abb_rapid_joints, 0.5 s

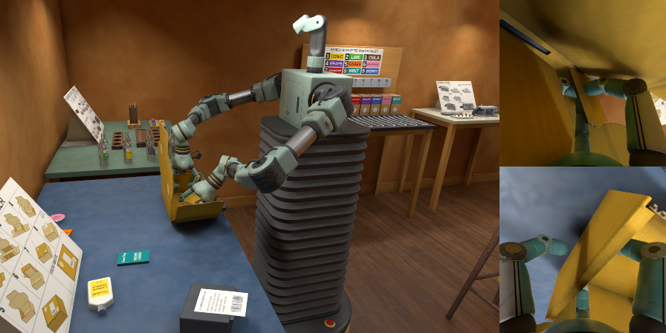R joints 69 28 -89 87 100 -95 -3, 519 -138 34, 1 0 -100, -4 100 0, 43, tips 0 -30 133, 25 15 132, -25 14 132. L joints 59 27 -97 106 41 -96 36, 547 105 26, 69 5 -72, -8 100 -1, 0, tips 0 10 132, 5 -5 132, -5 -5 132. Torso joints 424. Base. Camera 692 1283 660, -29 -89 -35, -95 30 5
T_ROB_R: MoveAbsJ [69.2,27.9,-89.3,86.9,100.4,-95.4,-3.1], vmax, fine, tool0;
T_ROB_R: g_MoveTo 42.6;
T_ROB_R: Set_thumb [0.0,-29.5,133.3];
T_ROB_R: Set_index [25.2,14.7,132.5];
T_ROB_R: Set_middle [-25.4,14.3,132.2];
T_ROB_L: MoveAbsJ [58.6,27.4,-97.0,106.0,40.8,-96.2,36.5], vmax, fine, tool0;
T_ROB_L: g_MoveTo 0.0;
T_ROB_L: Set_thumb [0.0,9.5,131.7];
T_ROB_L: Set_index [4.6,-5.1,131.8];
T_ROB_L: Set_middle [-5.5,-5.0,132.0];
Set_torso [423.8];
Set_base [0.0,0.0,0.0];

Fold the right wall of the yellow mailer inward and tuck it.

T_ROB_R: MoveAbsJ [75.8,30.2,-88.1,91.9,109.3,-99.3,-0.1], vmax, fine, tool0;
T_ROB_R: g_MoveTo 44.0;
T_ROB_R: Set_thumb [0.0,-30.7,133.6];
T_ROB_R: Set_index [25.7,15.3,132.8];
T_ROB_R: Set_middle [-26.2,14.7,132.1];
T_ROB_L: MoveAbsJ [57.8,27.0,-97.5,105.1,38.7,-96.2,37.2], vmax, fine, tool0;
T_ROB_L: g_MoveTo 14.6;
T_ROB_L: Set_thumb [0.0,-8.9,116.0];
T_ROB_L: Set_index [-15.7,8.9,108.4];
T_ROB_L: Set_middle [16.1,9.4,107.6];
